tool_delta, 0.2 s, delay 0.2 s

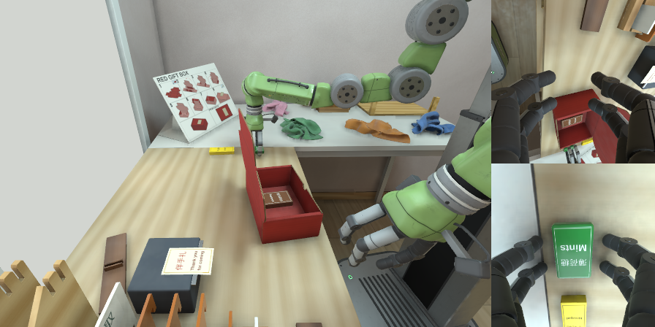R 30 462 897, 0 100 0, 6 0 -100, 68, tips 18 -42 146, 18 42 146, -18 42 146, -18 -42 146. L 192 330 274, -38 90 20, -92 -35 -17, 40, tips 18 28 147, 18 -28 147, -18 -28 147, -18 28 146. Base. Camera 1258, 0 51 86, 100 1 0

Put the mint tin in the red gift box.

R500500500500500500488t500507500i500493500m500493500r500507500 L500500500500500500501i500501500m500500500r500501500 B500500500
